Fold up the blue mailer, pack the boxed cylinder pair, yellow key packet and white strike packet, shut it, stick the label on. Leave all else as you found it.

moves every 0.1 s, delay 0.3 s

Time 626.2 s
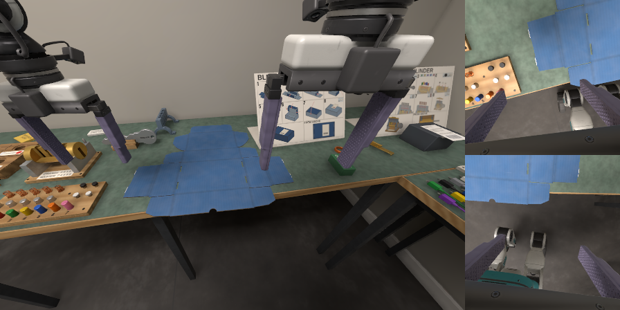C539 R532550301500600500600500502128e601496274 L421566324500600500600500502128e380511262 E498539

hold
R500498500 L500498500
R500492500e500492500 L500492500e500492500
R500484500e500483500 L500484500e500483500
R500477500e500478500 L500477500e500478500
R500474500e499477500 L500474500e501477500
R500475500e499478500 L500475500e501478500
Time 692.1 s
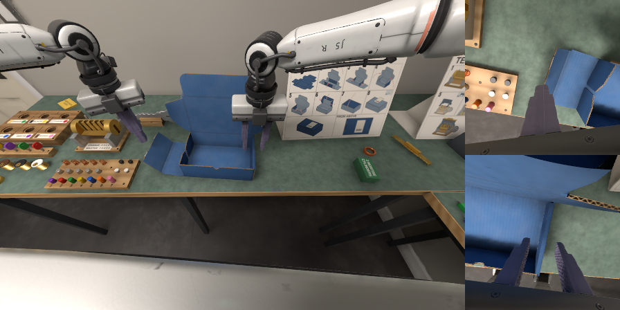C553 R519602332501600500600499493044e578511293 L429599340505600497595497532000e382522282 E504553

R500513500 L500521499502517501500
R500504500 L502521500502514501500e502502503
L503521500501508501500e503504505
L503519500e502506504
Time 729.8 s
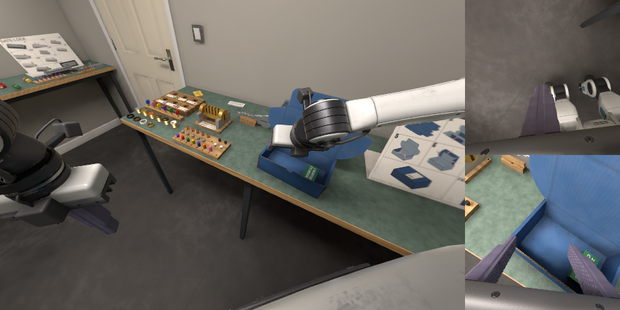C545 R547594348509579561599500485090e612521296 L436594285500600500598500521000e378509240 E485545

B534501525
R498501501 L499501500 B542501530
B548501535
B553502539
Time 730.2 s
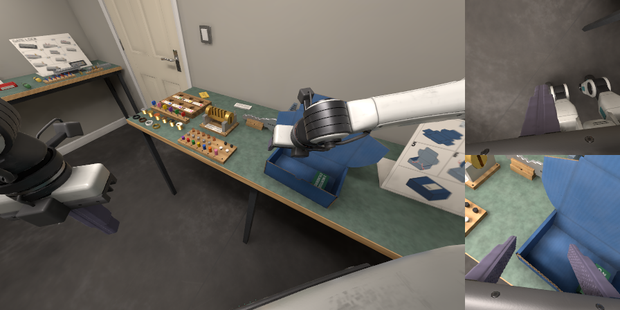C545 R547594348509579561599500485090e614522293 L436593285500600500598500521000e379509240 E485545

B558503543
R499500501 B563503546
L499500501 B566503548
B568503549
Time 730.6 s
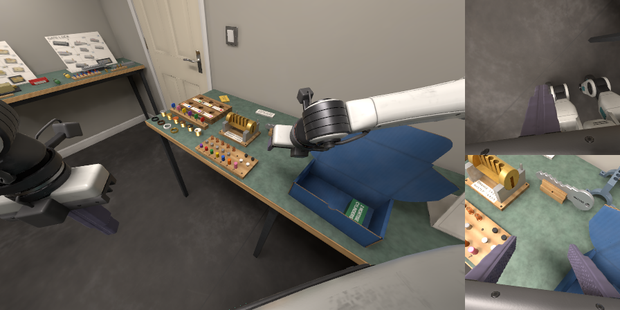C545 R546594348509579561599500485090e614522291 L436594285500600500598500521000e379509239 E485545

B569503550
B569503550
B567503549
B565503548
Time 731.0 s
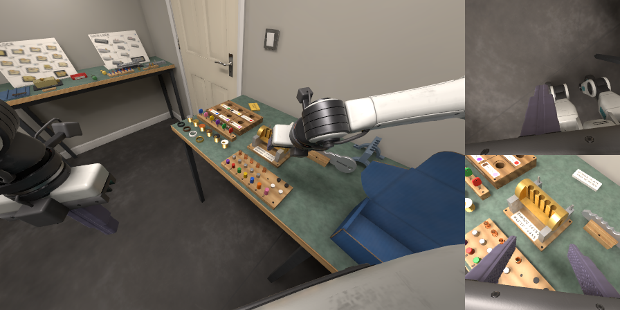C545 R546594348509579561599500485090e614521290 L436593285500600500598500521000e379509238 E485545

B561503545
B557502542
B551502538
B545501533
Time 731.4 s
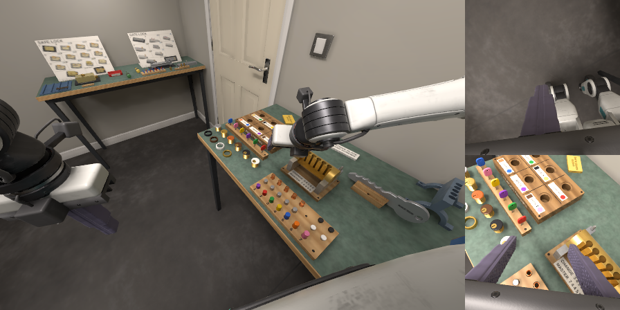C545 R546594348509579561599500485090e614521290 L436593285500600500598500521000e379509238 E485545

R501499499 L500500499 B538501527
B530501522
B522500516
B514500510
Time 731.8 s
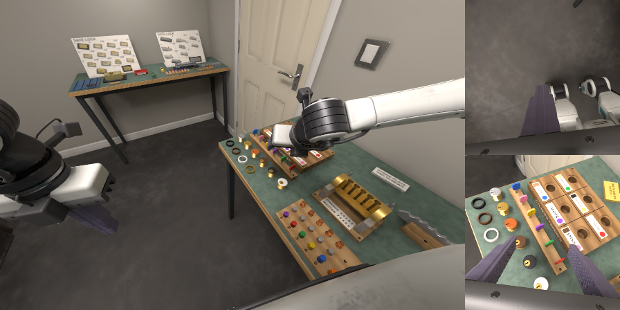C545 R547594348509579561599500485090e613521292 L436594285500600500598500521000e379509238 E485545

L501499500
R501500499
hold
hold
